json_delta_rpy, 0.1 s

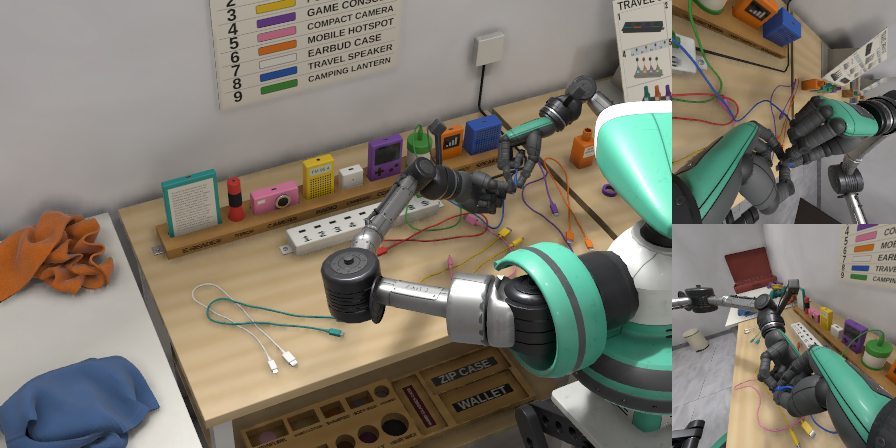R 475 -28 170, -60 41 -68, 56 83 1, 0, tips 15 37 125, 16 55 126, 6 44 70, -10 40 61, -21 39 55. L 462 -28 157, -57 -82 -1, -56 38 73, 2, tips 17 -34 106, 18 -57 108, 6 -45 63, -10 -43 56, -22 -42 51. Base. Camera -657 864 1324, 67 -30 -67, -41 -91 1

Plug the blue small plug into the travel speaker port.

{"left": {"grip": 0.00, "thumb": {"thumb_x": -0.4, "thumb_y": 3.5, "thumb_z": 1.5}, "index": {"index_x": -1.0, "index_y": -4.0, "index_z": 2.5}}}
